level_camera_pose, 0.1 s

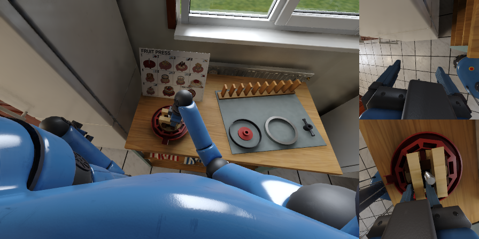R -30 682 358, -21 98 5, 22 0 97, 34. L -476 617 253, -30 92 27, 87 38 -32, 94. Base. Camera 785, 0 88 48, 100 0 0
R492670340479598505522500597034 L381654313470592527587538468094 B500500500

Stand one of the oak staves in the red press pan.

R492668340479598505522500597034
